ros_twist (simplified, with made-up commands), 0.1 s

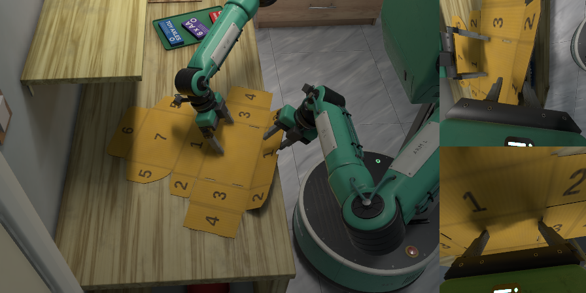R 595 37 18, -42 15 -90, -33 -94 0, 110. L 461 106 61, 50 -18 -85, -80 28 -53, 45. Base. Camera 686 908 1048, -6 -63 -78, -100 8 0

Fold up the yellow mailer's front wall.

right_twist: {linear: {x: 0.000, y: 0.000, z: 0.000}, angular: {x: 0.00, y: 0.00, z: 0.00}}
right_gripper: {position: 0.110}
left_twist: {linear: {x: 0.104, y: -0.038, z: 0.035}, angular: {x: 0.00, y: 0.00, z: 0.00}}
left_gripper: {position: 0.044}
cmd_vel: {linear: {x: 0.000, y: 0.000}, angular: {z: 0.00}}
